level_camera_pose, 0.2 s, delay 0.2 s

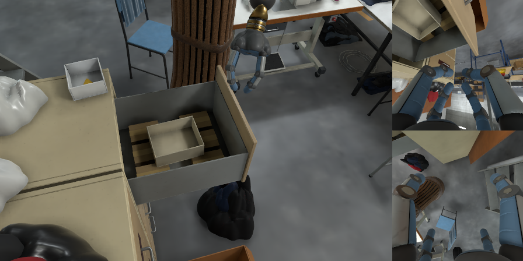R -668 429 1235, 0 100 -8, -69 6 72, 195, tips 0 -110 179, 109 0 179, 0 109 179, -109 0 179. L 158 690 705, -20 71 -67, 80 52 31, 36, tips 0 28 179, 28 0 179, 0 -28 179, -27 0 178. Camera 2091, 1 80 60, 100 -2 0
R333607559500600492431506572195t500500500i500500500m500500500r500500500 L540673426480571433580552531036t500500500i500500500m500500500r500500500

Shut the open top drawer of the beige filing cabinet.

L554680423471570435584551519036i500499500m500499500
